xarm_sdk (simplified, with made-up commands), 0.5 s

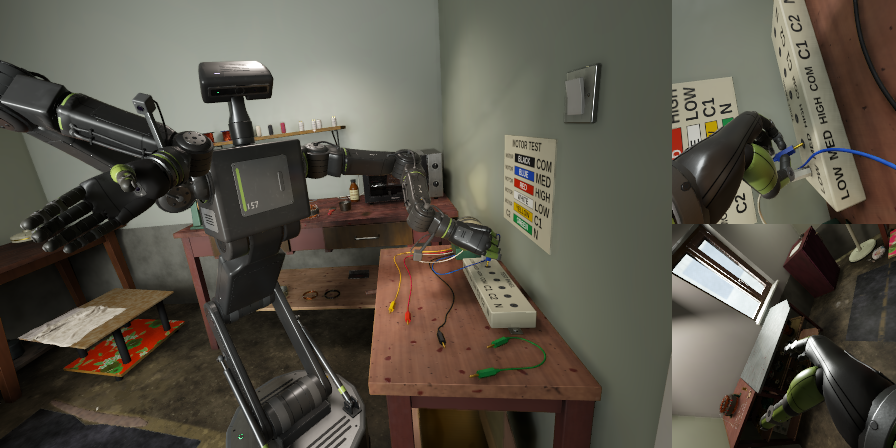R 409 -401 402, 89 -44 -14, -46 -84 -28, 96, tips 15 -12 123, 21 106 124, 4 106 125, -13 107 122, -28 104 102. L 520 426 68, 20 78 -59, -97 24 -1, 1, tips 17 -34 106, 19 -57 108, 7 -44 68, -10 -42 60, -22 -40 55. Base. Camera 908 -408 449, -76 59 -27, 64 76 -13
right.set_servo_cartesian([409.5, -400.9, 402.1, -116.0, -72.0, -91.4])
right.set_gripper_position(850)
right.move_thumb(14.9, -12.1, 123.0)
right.move_index(21.1, 105.7, 124.2)
right.move_middle(3.9, 106.3, 125.3)
right.move_ring(-12.6, 106.7, 121.6)
right.move_little(-28.2, 104.4, 102.2)
left.set_servo_cartesian([519.9, 425.8, 68.0, -178.7, 54.1, -102.9])
left.set_gripper_position(12)
left.move_thumb(17.4, -34.0, 106.3)
left.move_index(19.0, -56.6, 107.7)
left.move_middle(6.6, -44.1, 67.9)
left.move_ring(-10.1, -41.6, 60.3)
left.move_little(-21.6, -40.3, 55.0)
base.move(0.0, 0.0, 0.0)

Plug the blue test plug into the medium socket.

right.set_servo_cartesian([409.3, -400.8, 402.2, -115.9, -72.0, -91.4])
right.move_thumb(14.9, -12.0, 123.1)
right.move_index(21.1, 105.6, 124.3)
left.set_servo_cartesian([522.1, 428.5, 67.5, -178.6, 54.2, -102.7])
left.set_gripper_position(0)
left.move_thumb(17.8, -35.9, 105.4)
left.move_index(18.8, -54.5, 107.0)
left.move_middle(6.6, -44.2, 67.6)
left.move_ring(-9.9, -41.4, 59.9)
left.move_little(-21.0, -40.3, 54.7)
